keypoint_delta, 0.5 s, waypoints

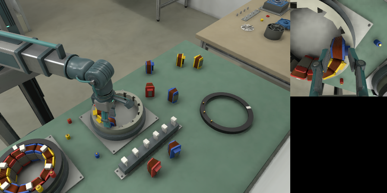R -146 677 523, 0 100 0, -29 0 -96, 41. Base. Camera 767, -1 73 69, 100 1 0

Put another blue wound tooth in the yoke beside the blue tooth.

R571448470486499503514499498 B500500500
